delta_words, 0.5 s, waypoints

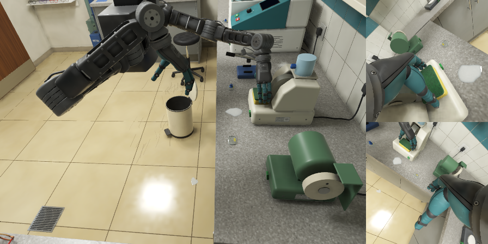R -75 418 694, -34 94 3, 93 34 -12, 96, tips 15 -12 123, 21 106 124, 4 106 125, -13 107 122. L 301 639 918, 10 99 3, 11 -4 99, 96, tips 15 12 123, 21 -106 124, 4 -106 125, -13 -107 122. Base. Camera 1663, -5 65 76, 100 8 0

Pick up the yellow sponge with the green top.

R right 0t500500500i500500500r500500500 L down 9 tipaway 0 close 4t500490501i500510501m500511500r500511500
